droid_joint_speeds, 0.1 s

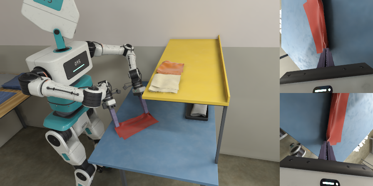R joints 79 -7 -114 106 62 -98 67, 329 -2 32, 37 -29 -88, 69 -55 47, 3. L joints 61 57 -86 117 54 -55 -61, 463 165 44, 36 -29 -89, -69 55 -46, 2. Torso joints 380. Base. Camera 887 -815 841, -36 77 -52, 92 37 -9

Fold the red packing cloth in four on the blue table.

[0.04, -0.01, 0.03, 0.06, 0.00, 0.00, -0.05, 0.96, 0.04, 0.08, 0.03, 0.11, 0.06, -0.05, 0.00, 1.00, 0.000, 0.000, 0.000, 0.00]
